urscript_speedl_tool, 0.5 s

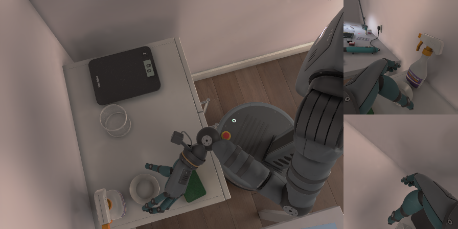R -57 620 525, -57 8 -82, -82 4 57, 96, tips 15 -12 123, 21 106 124, 4 106 125, -13 107 122, -28 104 102. L -76 891 40, -79 61 -8, 0 13 99, 96, tips 15 12 123, 21 -106 124, 4 -106 125, -13 -107 122, -28 -104 102. Camera 985, -1 96 27, 100 1 0

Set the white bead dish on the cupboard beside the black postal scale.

speedl(in_tool([0.000, 0.000, 0.000, 0.00, 0.00, 0.00]), a=5) # right
rq_move(0) # right
set_thumb([0.000, 0.000, 0.000]) # right
set_index([0.000, 0.000, 0.000]) # right
set_middle([0.000, 0.000, 0.000]) # right
set_ring([0.000, 0.000, 0.000]) # right
set_little([0.000, 0.000, 0.000]) # right
speedl(in_tool([-0.019, 0.005, 0.034, 0.00, 0.00, 0.00]), a=5) # left
rq_move(0) # left
set_thumb([0.000, 0.000, 0.000]) # left
set_index([0.000, 0.000, 0.000]) # left
set_middle([0.000, 0.000, 0.000]) # left
set_ring([0.000, 0.000, 0.000]) # left
set_little([0.000, 0.000, 0.000]) # left
